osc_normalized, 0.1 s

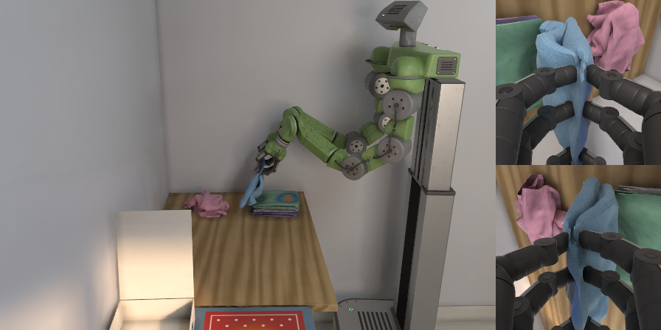R 587 -174 215, 54 7 -84, -84 0 -55, 2, tips 17 -11 144, 18 7 143, -18 9 144, -18 -9 144. L 587 -57 215, 54 -12 -83, 84 0 54, 2, tips 19 11 144, 18 -7 144, -18 -9 144, -18 9 144. Base. Camera 516 1850 910, 7 -94 -33, -100 -7 -1

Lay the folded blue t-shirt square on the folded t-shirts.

[-0.035, 0.003, -0.024, 0.000, 0.000, 0.000, 1.00, 0.000, 0.000, 0.000, 0.000, 0.000, 0.000, 0.000, 0.000, 0.000, 0.000, 0.000, 0.000, -0.032, 0.000, -0.031, 0.000, 0.000, 0.000, 1.00, 0.000, 0.000, 0.000, 0.000, 0.000, 0.000, 0.000, 0.000, 0.000, 0.000, 0.000, 0.000, 0.000, 0.000, 0.000]
